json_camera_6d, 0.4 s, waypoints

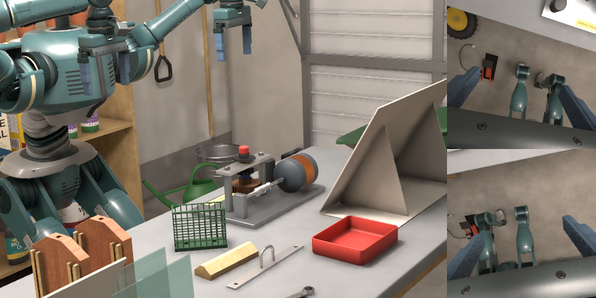R -270 -149 1724, 6 96 27, -58 25 -77, 110. L 29 -255 1984, 6 96 27, -58 25 -77, 110. Base. Camera 625, -6 -96 -27
{"right": {"position": [-0.270, -0.149, 1.724], "rotation": [0.810, 0.115, -0.575, -0.584, 0.255, -0.771], "gripper": 0.110}, "left": {"position": [0.029, -0.255, 1.984], "rotation": [0.810, 0.114, -0.575, -0.583, 0.254, -0.772], "gripper": 0.110}, "base": [0.000, 0.000, 0.000]}

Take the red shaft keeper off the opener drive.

{"right": {"position": [-0.268, -0.148, 1.723], "rotation": [0.810, 0.119, -0.574, -0.584, 0.254, -0.771], "gripper": 0.110}, "left": {"position": [0.031, -0.254, 1.983], "rotation": [0.811, 0.117, -0.573, -0.583, 0.255, -0.772], "gripper": 0.110}, "base": [0.077, -0.001, -0.021]}
